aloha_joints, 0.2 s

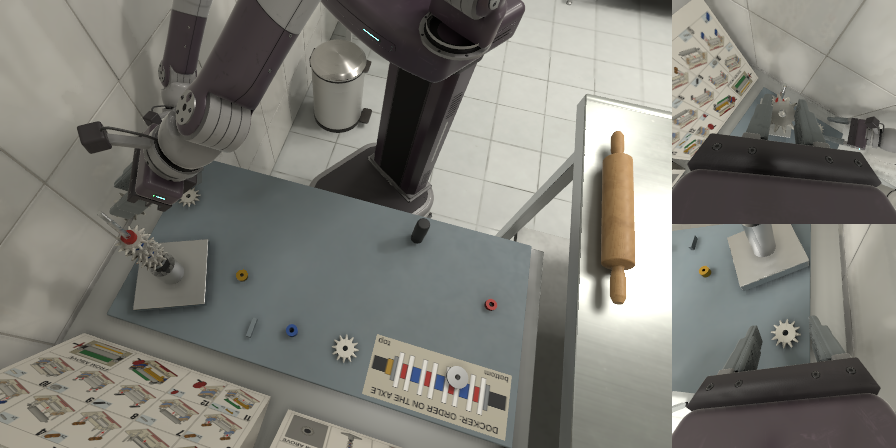R joints -1 57 73 18 99 32 45, 583 -64 77, 51 54 -67, 72 -69 0, 67. L joints 4 28 36 66 75 27 81, 666 138 360, 64 -39 -67, -52 -85 -1, 33. Torso joints 818. Base. Camera 593 533 849, -26 -33 -91, -80 61 1
[0.075, 0.495, 0.624, 1.154, 1.307, 0.464, 1.412, 0.35, -0.013, 1.000, 1.269, 0.307, 1.721, 0.565, 0.791, 0.71, 0.818, 0.000, 0.000, 0.000]

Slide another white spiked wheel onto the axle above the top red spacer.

[0.067, 0.513, 0.610, 1.140, 1.301, 0.461, 1.427, 0.33, -0.013, 0.998, 1.272, 0.307, 1.722, 0.565, 0.789, 0.71, 0.818, 0.000, 0.000, 0.000]
